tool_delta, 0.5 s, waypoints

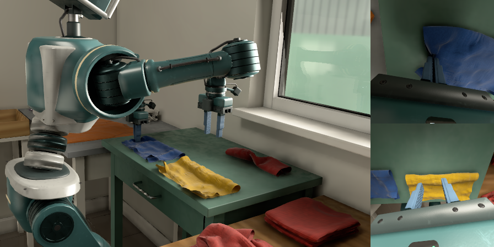R 107 331 1249, 0 100 0, 70 0 -72, 42. L -180 458 1561, 2 100 -4, 57 -4 -82, 3. Base. Camera 1291, 1 24 97, 100 -4 0

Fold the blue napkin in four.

R490509502500500504500 L499507485505500500502 B500500500
